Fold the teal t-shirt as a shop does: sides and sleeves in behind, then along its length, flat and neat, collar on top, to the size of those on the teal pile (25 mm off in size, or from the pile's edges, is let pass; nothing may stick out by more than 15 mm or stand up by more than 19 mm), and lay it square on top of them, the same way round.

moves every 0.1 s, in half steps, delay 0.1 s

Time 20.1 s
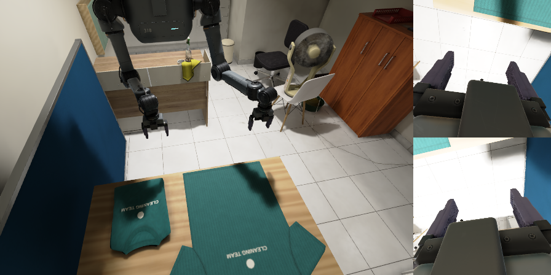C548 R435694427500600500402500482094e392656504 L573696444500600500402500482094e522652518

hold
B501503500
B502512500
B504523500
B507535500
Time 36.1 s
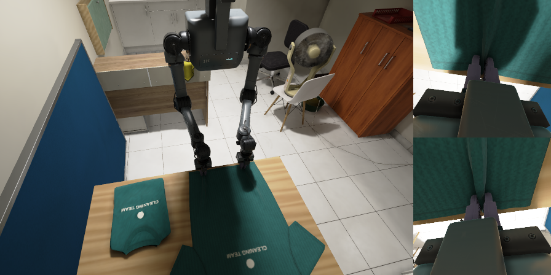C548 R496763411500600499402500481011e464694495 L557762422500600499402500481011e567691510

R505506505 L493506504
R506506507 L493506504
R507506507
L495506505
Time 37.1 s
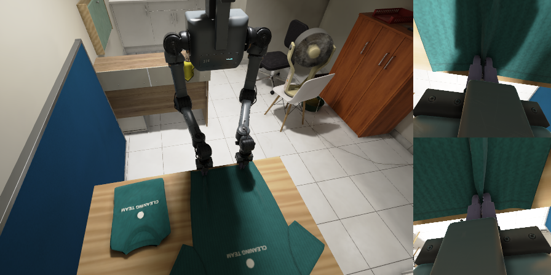C548 R497763411500600500402500481007e465694495 L556762422500600499402500481007e566691510

R500502512 L498502513
R501500516 L499500516502500500495
R502496520 L502496520
R503492524 L503492524
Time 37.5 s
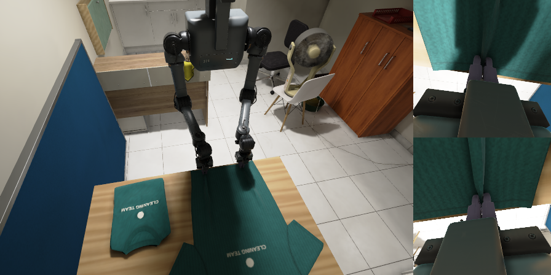C548 R497762413500600500402500481006e465695497 L556762424500600500402500482007e567692511

R504492528 L504492530
R503494534498500500500 L503494534498500498500
R504496538496500499500 L504496538494500499500
R504498542496500499500 L504498542494500499500
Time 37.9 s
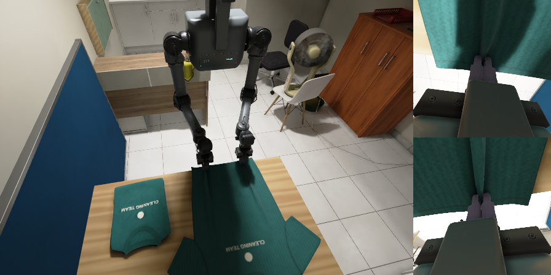C548 R498760420500600499402500482006e463696502 L556760431500600498402500482005e569694518

R504498542494500499500 L504498542496500499500
R504496540494500499500 L506498540496500499500
R504498542496498499500 L504498540494500499500
R504498542496500499500 L504498542494500499500
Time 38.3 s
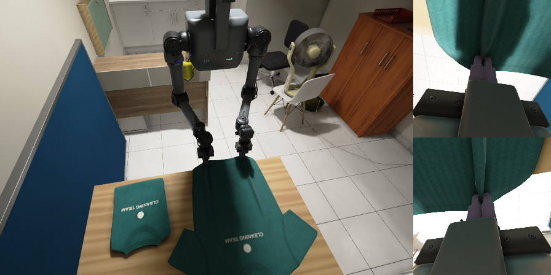C548 R499760429501600494402500481006e458698512 L558760440501600494402500482005e572697529

R506498542493500497500 L504498542494500499500
R506498542493500497500 L504498540496500499500
R504500542496500499500 L504500542496500499500
R504498542496500499500 L504500542494500499500
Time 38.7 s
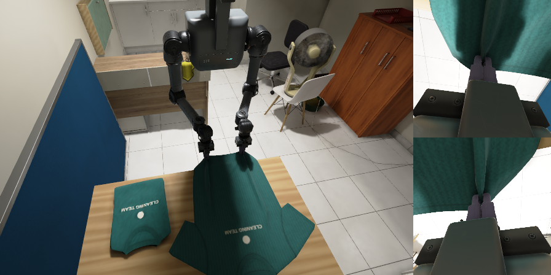C548 R501759438502599490402500481006e453699520 L559759449502599489402500482005e576699540

R504498542494500499500 L504498542494500499500
R505500544494500499500 L505498544496500499500
R504500542496500499500 L506500542496500499500
R504498542496500499500 L504500542494500499500
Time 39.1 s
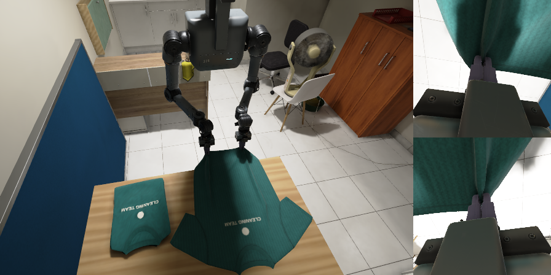C548 R502759448503599485402500481006e445698526 L560759459502599485402500482005e580698551

R504498542494500499500 L505500544493500497500
R503500544494500499500 L505500544493500497500
R505500544493500497500 L505500544494500499500
R505500544495500497500 L505500544496500499500
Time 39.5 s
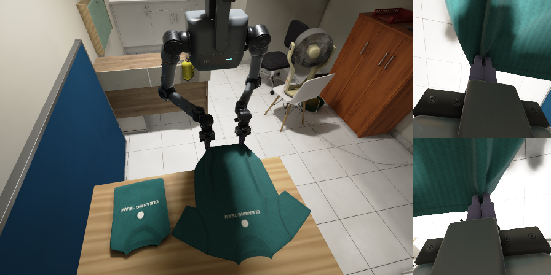C548 R503758457503598480402500482006e435696528 L561759468504598480402500482005e585696562

R504500542496500499500 L504500542496500499500
R506500538496500499500 L505500536496500499500
R502500532496500499500 L504500532496500499500
R504500528 L504500528496500499500
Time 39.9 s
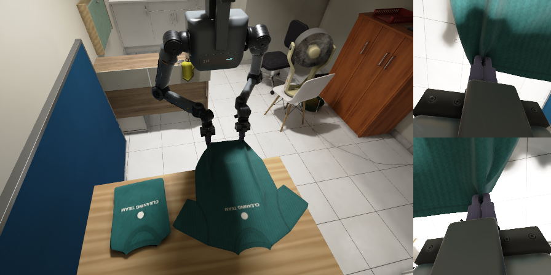C548 R504758466505597477402500482006e426693525 L562759477504597476402500482005e589693571

R502500522498498500500 L502500522
R501500514498500500500 L503500514498500500500
R500500508 L502500508
hold
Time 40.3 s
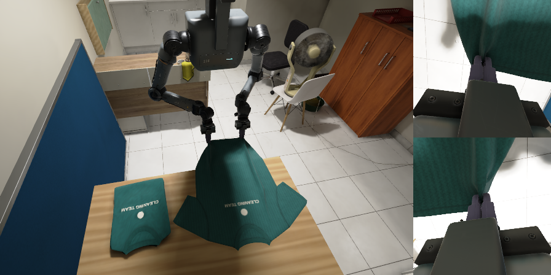C548 R504758470505597475402500482006e421691521 L563759481505597474402500482005e591691576

L500500502
hold
hold
hold
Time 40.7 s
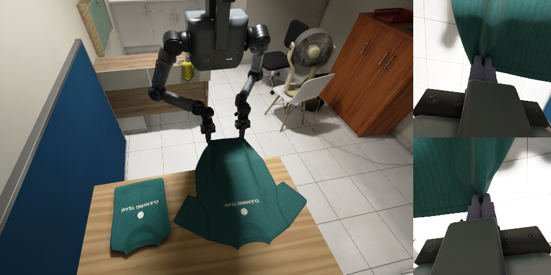C548 R504758471505597475402500482006e421691521 L563759482505597474402500482005e591690577

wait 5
R500504500 L500502500
R500512500e495508495 L500510500e502510500
R500522502e495522495 L500524500e504524499
R498534500e498536498 L500534500e502536500
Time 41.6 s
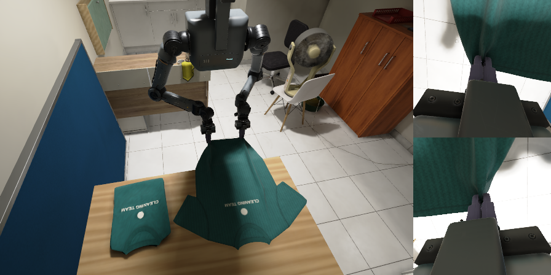C548 R505760471505597475402500482006e421692520 L563760482505597474402500482005e591691577

R500544502e501542504 L500544500e496542501
R500552500e503544505 L500552500e491542504
R500548500e503542504 L500548500e495540503
R500540500e500540500 L500540502e500538502
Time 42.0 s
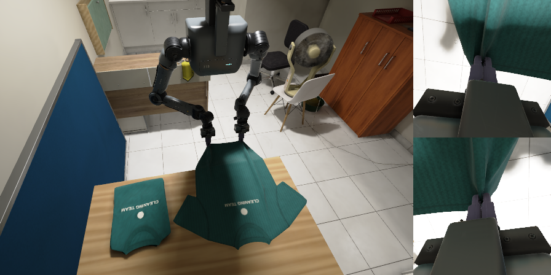C548 R504769471505597475402500482006e421701521 L563770481505597474402500482005e590700577

R502538500e498540498 L500540502e500540500
R500540500e498540498 L500540500e500540500
R498540500e500540500 L500540500e500540500
R500540500e500540502 L500540500e500540500
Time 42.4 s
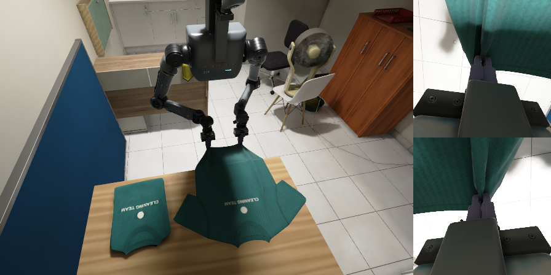C548 R505779471505597475402500482006e421710521 L563779482505597474402500482005e590709577

R502540502e500540502 L500540502e500540500
R500538500e498540500 L500538502e500540500
R500538500e498540498 L500538500e500540500
R500540500e500540500 L500540500e500540500
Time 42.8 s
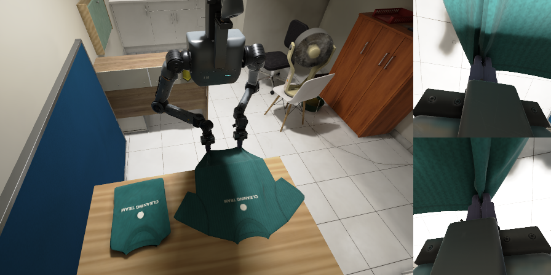C548 R505788471505597475402500482006e421719521 L563788482505597474402500482005e590718577

R500540500e500540502 L500540500e500540500
R500536500e498540500 L500538500e502540500
R500528500e495538495 L500530500e510540498
R498518500e495528495 L500516500e510528498
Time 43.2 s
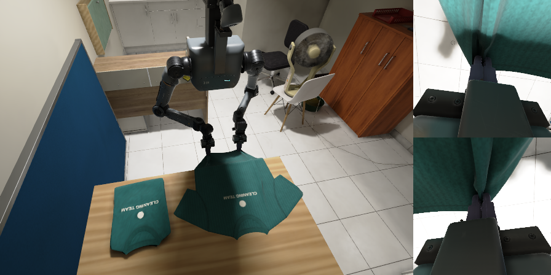C548 R505796471505597475402500482006e421728521 L563796482505597474402500482005e590727577

Re498510498
hold
L500502500
hold
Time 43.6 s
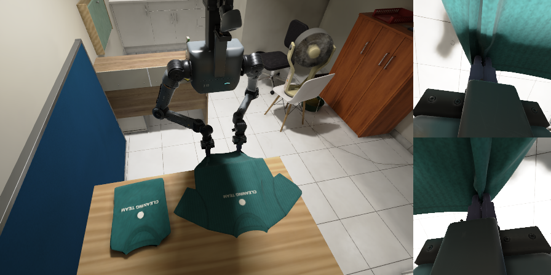C548 R504798471505597475402500482006e420731520 L563798482505597474402500482005e591731577

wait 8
R500500500500500500539
hold
hold
hold
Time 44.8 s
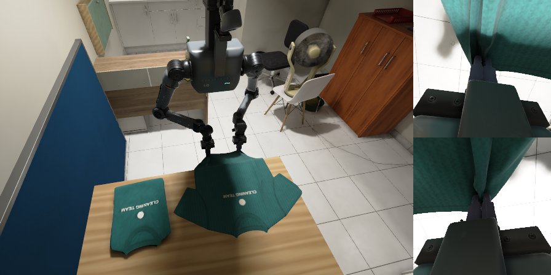C548 R504798471505597475402500482007e420731520 L563799482505597474402500482005e591731577

hold
hold
hold
hold
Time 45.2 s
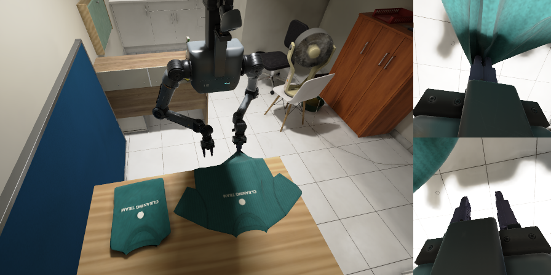C548 R504798471505597475402500482045e420731520 L563799482505597474402500482005e591731577

R500498500
R498492500
R496484499
R493476497
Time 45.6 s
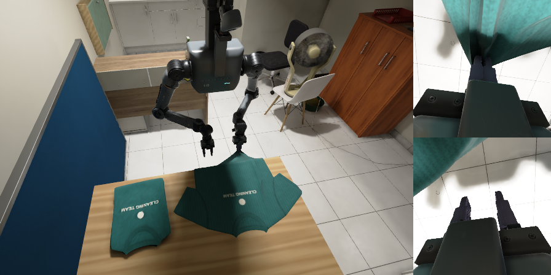C548 R504797471505597475402500482045e420731520 L563799482505597474402500482005e591731577

R489468496
R485458497498500500500
R482450493
R477442488
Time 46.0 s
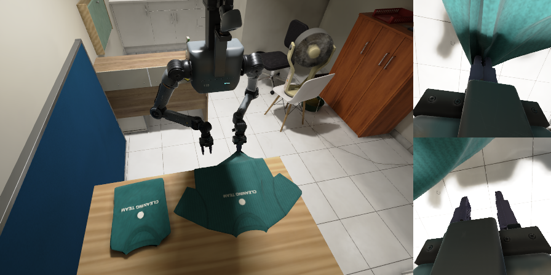C548 R502789470505597474402500481045e417729518 L563799482505597474402500482005e591731577

R473434487500502500500
R469430486500508500500
R467428476498512500500
R463426467496516501500e481488479
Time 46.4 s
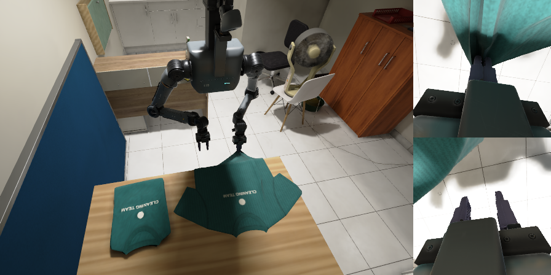C548 R495774467504596474401500485045e412727519 L563799482505597474402500482005e591730577

R461424461496518501500e487490478
R460426455498518500500e496496482
R459430451498518500500e503502483
R459436447498518500500e506504478
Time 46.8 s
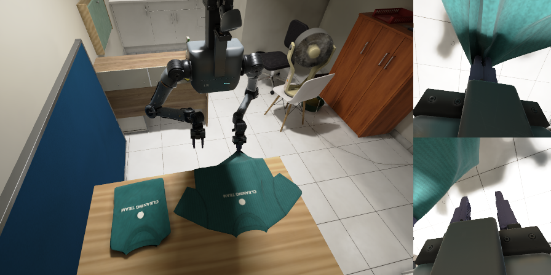C548 R486757458501596471400500498045e410725516 L563799482505597474402500482005e591730577

R458442445496518501500e509504474
R457450441496518501500e509502474
R459462441498518500500
R460474443498516500500
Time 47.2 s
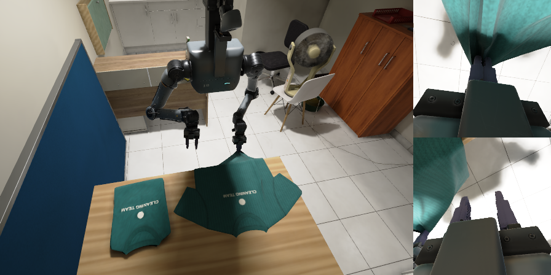C548 R477745446497595470401501512045e412726511 L563798482505597474402500482005e591731577

R459482441498516500500
R459486439498516500500
R461486437500516502500
R462486432500514502500
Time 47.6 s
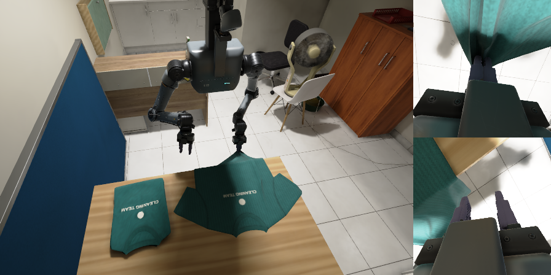C548 R467741433493595470403501524045e416727506 L563799482505597474402500482005e591730577

R461486428498514500500e536510474
R461488428498516500500e542514475
R461490428500516500500e535504462
R462490422500514500500
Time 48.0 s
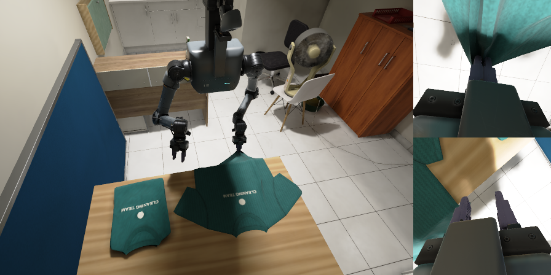C548 R459738417490595471406501535045e423729499 L563799482505597474402500482005e591731577

R461490418498514502500
R461492418498514502500
R461494420498514500500
R466496421500514500500
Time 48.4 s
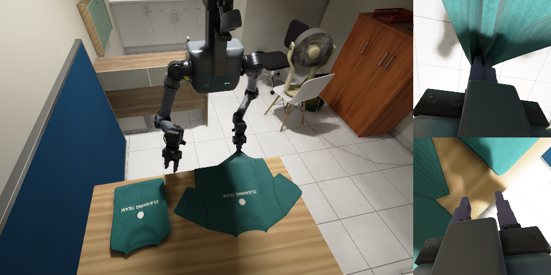C548 R450736399486595472411500545045e429727488 L563799482505597474402500482005e591731577

R469496427500512500500
R473496436498510500500
R477498448498508500500
R483500458498508500500
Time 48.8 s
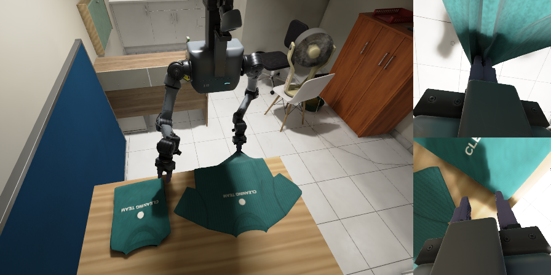C548 R443736384484595474415500553045e434723477 L563799481505597474402500482005e591731577

R487500468
R491498475500504500500
R493500485
R497500495
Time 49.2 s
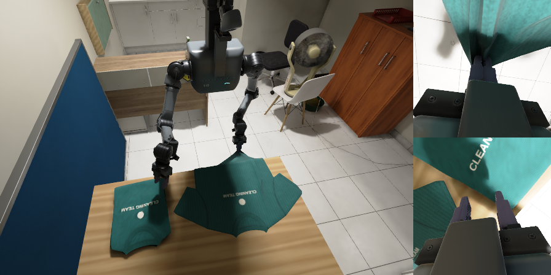C548 R440735377483595474417500556045e436720471 L563799482505597474402500482005e591731577

R500500500
hold
hold
hold
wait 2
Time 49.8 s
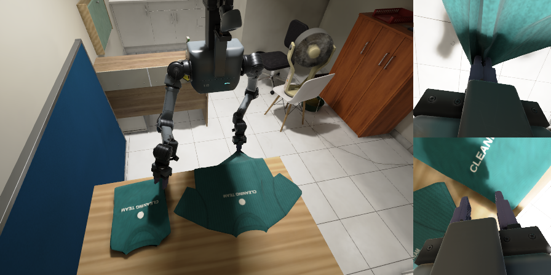C548 R440735377483595474417500556045e436719471 L563799482505597474402500482005e591731577

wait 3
L498500500 B500500501
L498500498 B500500503
L497500496500502500500 B500500504
L497500496 B500500505
L495500497500502500500 B500500506
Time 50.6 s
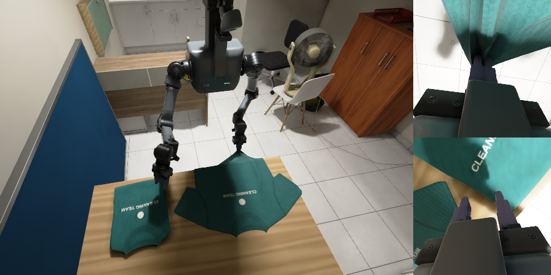C548 R441735376483595474417500556045e437719470 L563799482505597474402500482005e591731577

L493500495500502500500 B500500507
L493500493500504500500 B500500508
L493500493500504500500 B500500509
L491500494500504500500 B500500510
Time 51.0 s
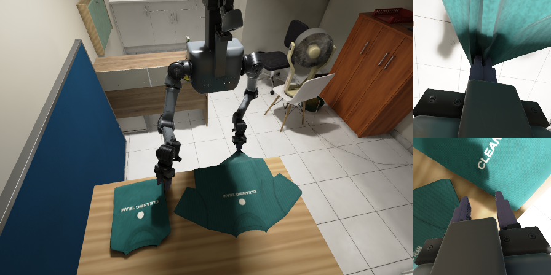C548 R445735375484595474416500554045e438719469 L563799481505596474402500482005e590731577

L491500494500504500500 B500500511
L490500492500506500500 B500500513
L488500490500506500500 B500500514
L486500491500506500500 B500500515
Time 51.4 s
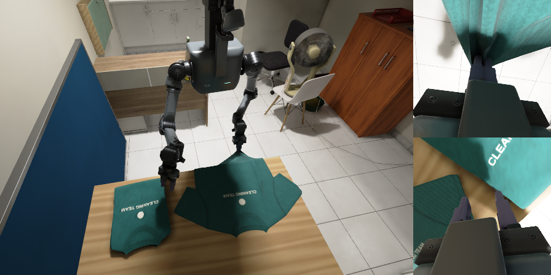C548 R450735373485595473414500551045e441719466 L563799482505596474402500482005e589732578

L486500491500506500500 B500500515
L487500488500506502500 B500500516
L485500489500506502500 B500500517
L483500489500508500500 B500500518
